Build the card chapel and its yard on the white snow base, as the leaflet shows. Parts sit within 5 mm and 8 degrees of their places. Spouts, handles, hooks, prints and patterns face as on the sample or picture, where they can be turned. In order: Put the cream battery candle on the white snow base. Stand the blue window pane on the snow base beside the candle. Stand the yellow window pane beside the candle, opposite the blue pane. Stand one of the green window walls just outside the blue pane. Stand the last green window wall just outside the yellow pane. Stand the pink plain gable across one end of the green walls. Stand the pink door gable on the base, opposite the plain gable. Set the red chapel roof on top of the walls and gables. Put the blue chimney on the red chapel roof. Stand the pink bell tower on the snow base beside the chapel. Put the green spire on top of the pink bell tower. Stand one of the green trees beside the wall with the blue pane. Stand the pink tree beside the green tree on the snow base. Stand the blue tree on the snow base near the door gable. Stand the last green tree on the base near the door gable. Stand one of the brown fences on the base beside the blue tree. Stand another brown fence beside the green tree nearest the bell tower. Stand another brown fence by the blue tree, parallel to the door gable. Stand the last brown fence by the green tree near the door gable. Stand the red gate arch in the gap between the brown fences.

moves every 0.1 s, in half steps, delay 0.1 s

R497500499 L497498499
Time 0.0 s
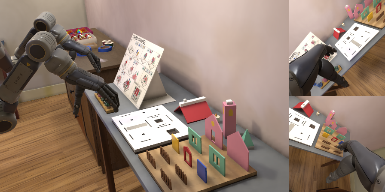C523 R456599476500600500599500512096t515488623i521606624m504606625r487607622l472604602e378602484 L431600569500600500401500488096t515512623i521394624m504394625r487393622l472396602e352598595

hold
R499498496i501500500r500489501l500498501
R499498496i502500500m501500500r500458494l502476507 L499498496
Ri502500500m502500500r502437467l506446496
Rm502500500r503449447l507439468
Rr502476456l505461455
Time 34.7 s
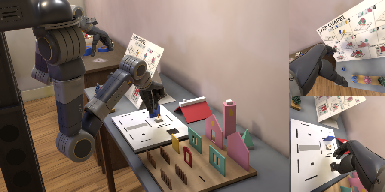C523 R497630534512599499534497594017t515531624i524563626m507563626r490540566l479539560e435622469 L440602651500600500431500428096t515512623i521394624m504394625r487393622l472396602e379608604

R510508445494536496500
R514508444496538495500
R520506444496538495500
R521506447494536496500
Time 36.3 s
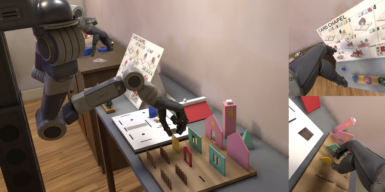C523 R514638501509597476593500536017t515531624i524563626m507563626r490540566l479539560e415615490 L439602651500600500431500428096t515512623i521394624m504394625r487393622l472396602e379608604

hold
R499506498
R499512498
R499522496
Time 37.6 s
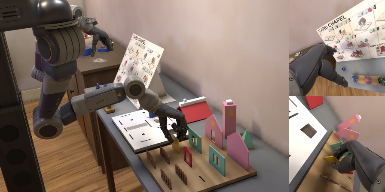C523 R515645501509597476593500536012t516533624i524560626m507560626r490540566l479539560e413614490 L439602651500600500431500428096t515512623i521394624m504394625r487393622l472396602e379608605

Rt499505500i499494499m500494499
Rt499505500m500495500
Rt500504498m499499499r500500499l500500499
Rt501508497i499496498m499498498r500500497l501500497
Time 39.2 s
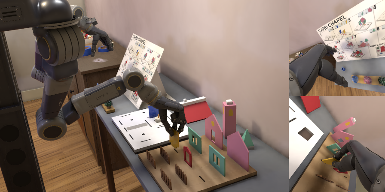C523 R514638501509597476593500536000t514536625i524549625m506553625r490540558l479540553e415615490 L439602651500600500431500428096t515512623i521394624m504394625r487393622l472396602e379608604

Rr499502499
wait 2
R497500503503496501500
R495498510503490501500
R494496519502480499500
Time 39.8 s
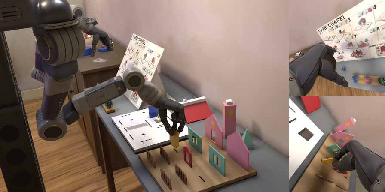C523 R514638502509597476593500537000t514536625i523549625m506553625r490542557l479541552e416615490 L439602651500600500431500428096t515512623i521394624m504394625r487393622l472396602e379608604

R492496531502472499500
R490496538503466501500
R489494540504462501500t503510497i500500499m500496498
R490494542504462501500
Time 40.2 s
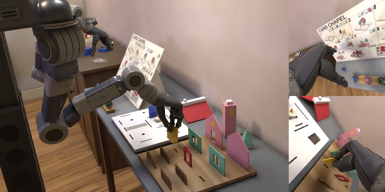C523 R513638509513597480584500555000t514536625i523549625m506553625r490542557l479541552e417617486 L439602651500600500431500428096t515512623i521394624m504394625r487393622l472396602e379608604

R490494542504462501500e526512478
R492494541504462501500
R492494541504464501500
R492494541503464501500
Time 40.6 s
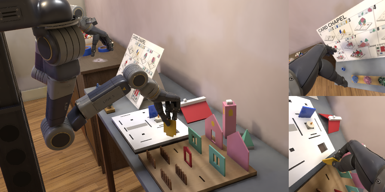C523 R511636519518598487564499577000t515536625i523550625m507553625r490542557l479541552e423619480 L439602651500600500431500428096t515512623i521394624m504394625r487393622l472396602e379608604

R492494541503462501500
R491496539505462502500
R489496540503462503500
R490494542503462503500
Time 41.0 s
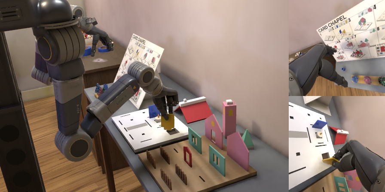C523 R510636529520598494540498592000t515536625i523550625m507553625r490542557l479541552e439622465 L439602651500600500431500428096t515512623i521394624m504394625r487393622l472396602e379608604

R492494543503462503500
R492492543505462502500
R491492544505462502500
R491494544503462503500
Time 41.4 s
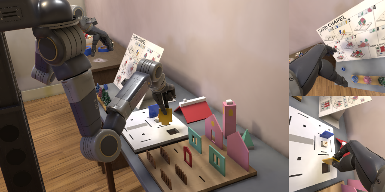C523 R508635539518598501512497599000t515536625i523550625m507553625r490542557l479541552e461618454 L439602651500600500431500428096t515512623i521394624m504394625r487393622l472396602e379608604

R492496543503464503500
R494506536503468503500
R495518527503476501500
R495526515502486499500t504510497i500501500
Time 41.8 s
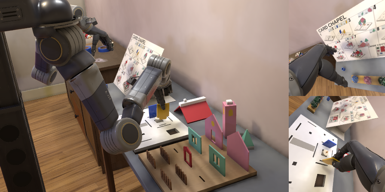C523 R507635548515599507485495599000t515536625i523550625m507553625r490542557l479541552e476612455 L439602651500600500431500428096t515512623i521394624m504394625r487393622l472396602e379608604

R496526501
R497514497
hold
R499500498
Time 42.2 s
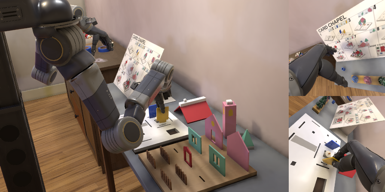C523 R506639551515599508479495598000t515537625i523551626m507553625r490542557l479541552e475613455 L439602651500600500431500428096t515512623i521394624m504394625r487393622l472396602e379608604

hold
hold
hold
R499500498499496503500
R499502498499492503500
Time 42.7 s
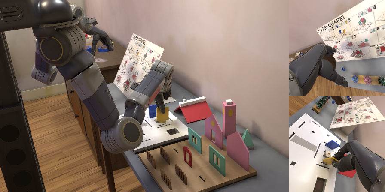C523 R506640551514599508479495598000t515537625i523551626m507553625r490542557l479541552e475613455 L439602651500600500431500428096t515512623i521394624m504394625r487393622l472396602e379608604

R501504496498490501500
R501504496498492501500
R499504498
R497504499501498502500
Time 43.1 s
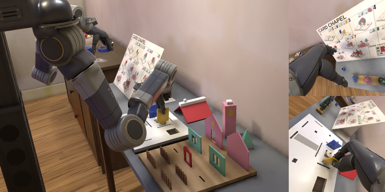C523 R506641550513599508473496596000t515537625i523551626m507553625r490542557l479541552e478612456 L439602651500600500431500428096t515512623i521394624m504394625r487393622l472396602e379608604

R497504497
R499504498
R501504497
R501504497499500498500
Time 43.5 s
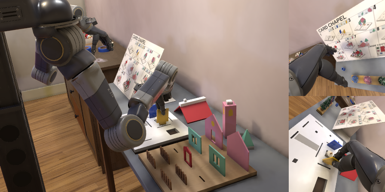C523 R506641551512599508472495596000t515537625i523551626m507553625r490542557l479541552e477612456 L439602651500600500431500428096t515512623i521394624m504394625r487393622l472396602e379608604

R497506497502500493500
R492508495504500488500e477510489
R489508493504500488500
R492506495503500490500
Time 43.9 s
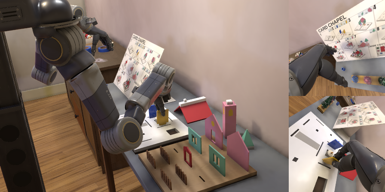C523 R506642550518598510472495596000t515537625i523551626m507553625r490542557l479541552e475613455 L439602651500600500431500428096t515512623i521394624m504394625r487393622l472396602e379608604

R495504498502500495500
hold
hold
hold
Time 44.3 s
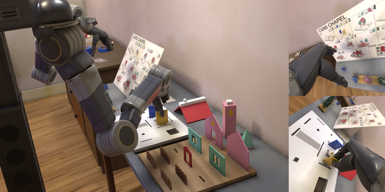C523 R505643550521597511472495596000t515537625i523551626m507553625r490542557l479541552e472614454 L439602651500600500431500428096t515512623i521394624m504394625r487393622l472396602e379608604

R499504496t502511497i500499500m499496498l500500499
R501508496503498501500r500501499l500501499
R501512497503498503500
R501512497t502511497i500497499
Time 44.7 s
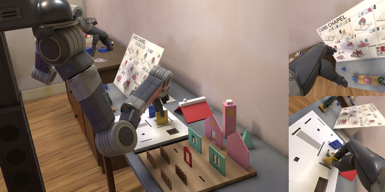C523 R505644550520597513471494596000t515538624i524552626m506553625r490543557l478542552e471614454 L439602651500600500431500428096t515512623i521394624m504394625r487393622l472396602e379608604

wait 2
R499502498t502508498i499497499
R499500498t501502499i499499499m500498499
R499498498t500499500i500501500m500501500
Rt500498500i500502500m500502500
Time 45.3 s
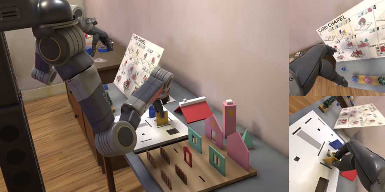C523 R505644550519597513471493595000t515538625i524552626m506554625r490543557l478542551e471614454 L439602651500600500431500428096t515512623i521394624m504394625r487393622l472396602e379608604

Rt500497500i500504500m500504500
R499496498t500496500i499505500m500504500
Rt500495500i500510500m500506500r500498504l500498503
Rt500498500i500506500m500504500r500499504l500499503
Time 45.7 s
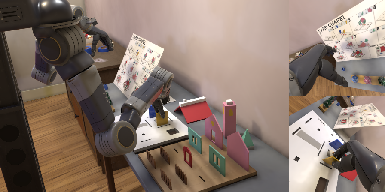C523 R505644550519597513471493595007t515534625i524556626m506557625r490543557l478542551e471614454 L439602651500600500431500428096t515512623i521394624m504394625r487393622l472396602e379608604

Rr500498506l501498505
Rr500500504l500500503
R499496496l500500503
R499486496r500500502l500500502
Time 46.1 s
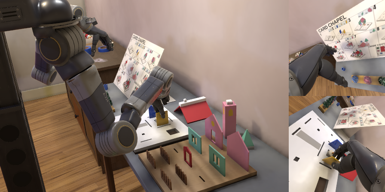C523 R505644550519597513471493595015t515532625i524562626m506561625r490541563l478540556e471614454 L439602651500600500431500428096t515512623i521394624m504394625r487393622l472396602e379608604

R499472496
R504452492500506500500r500500502
R507442485499514503500t500499500i500501500m500502500r500499501l501500501
R513458472499524504500r500499501
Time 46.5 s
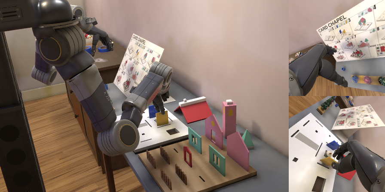C523 R505638549519597512473493596015t515532625i524562626m506561625r490541565l478540558e473613453 L439602651500600500431500428096t515512623i521394624m504394625r487393622l472396602e379608604

R520484463498532505500m500501500r500499501
R523498458498536505500t500499500l500499501
R523500458498538505500
R523498458498538505500
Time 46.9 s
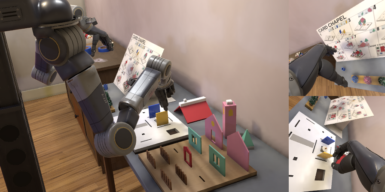C523 R509633542518598507495494600017t515531625i524563626m506563625r490540566l479540559e469615452 L439602651500600500431500428096t515512623i521394624m504394625r487393622l472396602e379608604

R523498458498538505500i500500499e471508498
R523498458499538504500
R523500458500536506500
R523500458500536506500
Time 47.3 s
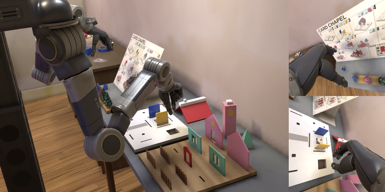C523 R515632533515599501524495597017t515531625i524563625m506563625r490540566l478539560e461617452 L439602651500600500431500428096t515512623i521394624m504394625r487393622l472396602e379608604

R523498458500538506500
R521498458500538506500
R523500458500536506500
R525500457499536504500
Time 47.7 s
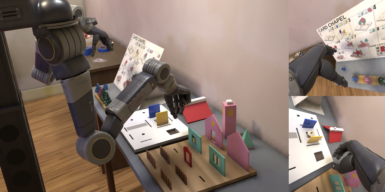C523 R520632524510600498551497586017t515531625i524563625m506563625r490540566l478539560e455619454 L439602651500600500431500428096t515512623i521394624m504394625r487393622l472396602e379608604

R525498457501538504500
R522498456502538506500
R522498456502536506500
R523500458503536503500
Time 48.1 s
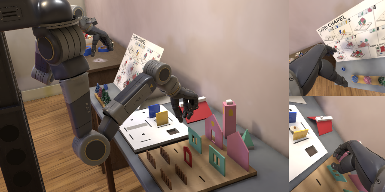C523 R525632514505600497573498568017t515531625i524563625m506563625r490540566l478539560e452620456 L439602651500600500431500428096t515512623i521394624m504394625r487393622l472396602e379608604

R523500458503538503500
R521502458504536505500e501500496
R519506463503530503500
R512514474501520502500
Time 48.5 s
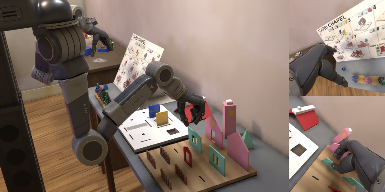C523 R530633506501600500589500545017t515531625i524563625m506563625r490540566l478539560e451621457 L439602651500600500431500428096t515512623i521394624m504394625r487393622l472396602e379608604

R504520488501510502500
R501514496500504500500
R499506498
hold
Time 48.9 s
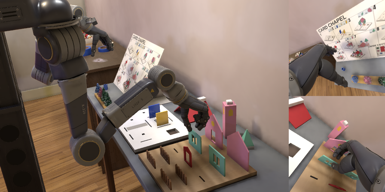C523 R532636502499600500593500536017t515531625i524563625m506563625r490540566l478539560e448621458 L439602651500600500431500428096t515512623i521394624m504394625r487393622l472396602e379608604

hold
R499506498
R499514498t500502500i500498500m500498500
R499516498t500505499i499499500m500498499r500500499l501500499
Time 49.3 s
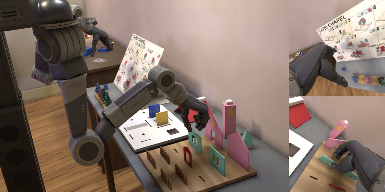C523 R532637502500600500593500536017t515531625i524563625m506563625r490540566l478539560e448621458 L439602651500600500431500428096t515512623i521394624m504394625r487393622l472396602e379608604

R499514498t500502500i500498500m500499500r500501500l501500500
R499510498i500499500r500501500
Rr500500501
hold
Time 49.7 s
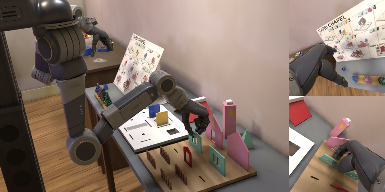C523 R532640502500600500593500536013t515533624i524561625m506561625r490541566l479539560e445622460 L439602651500600500431500428096t515512623i521394624m504394625r487393622l472396602e379608604

Rt500505500i500497500m500496500
R497498499t500506500i500496500m500495500
Rt500506500i500496500m500495500
Rt500506500i500496500m500495500
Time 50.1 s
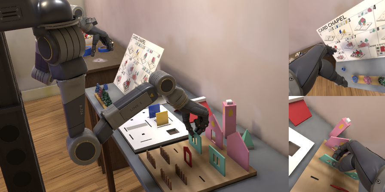C523 R532640502500600500593500536005t515537625i524558625m506558625r490540567l479539560e445622460 L439602651500600500431500428096t515512623i521394624m504394625r487393622l472396602e379608604

Rt500505500i500496500m500495500
Rt500501499i500495500m500499499
Rt500506498i499499500m500498499r500500499
Rt501511496i499498498m499497497r500500497l500500498
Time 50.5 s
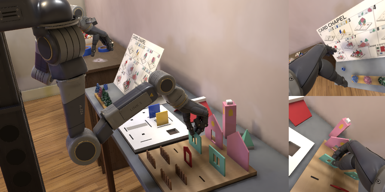C523 R532640502500600500593500536002t515538625i525555626m507555626r490540567l479539560e445622460 L439602651500600500431500428096t515512623i521394624m504394625r487393622l472396602e379608604

Rm499496498
Rt501510497i499497498r500500497l501500497
Ri499496499r500500497
Rm500495498r500500497l501500497
